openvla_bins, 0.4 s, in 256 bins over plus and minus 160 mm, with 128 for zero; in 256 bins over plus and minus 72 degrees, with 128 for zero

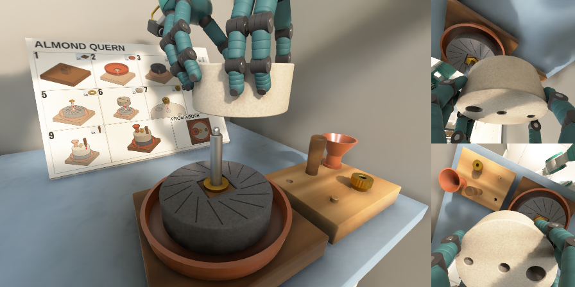R 68 -91 235, 10 91 41, -55 39 -74, 104, tips 0 -62 147, 12 51 148, -12 68 147. L 2 -105 275, 40 91 8, 55 -31 78, 110, tips 0 65 146, 12 -57 147, -12 -68 147. Base. Head 8 22. Camera 1005, 0 -93 -37

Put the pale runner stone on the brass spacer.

106 137 81 128 147 136 180 128 128 128 128 128 128 128 128 128 112 134 87 128 147 136 192 128 128 128 128 128 128 128 128 128 128 128 128 128 128
